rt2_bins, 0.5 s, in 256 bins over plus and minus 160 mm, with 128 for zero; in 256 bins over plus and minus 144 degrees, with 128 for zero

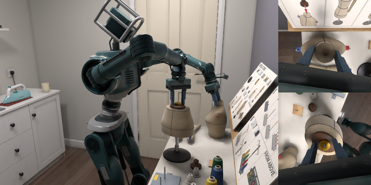R 381 -58 1090, -1 -1 -100, -83 -56 1, 43. L 556 260 1014, 35 -6 -94, -19 -98 0, 55. Base. Camera 607 -1141 1437, -36 90 -26, 93 36 -2

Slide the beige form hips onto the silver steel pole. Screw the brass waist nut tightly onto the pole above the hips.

0 127 128 131 128 128 147 90 128 128 128 128 128 128 161 128 128 128
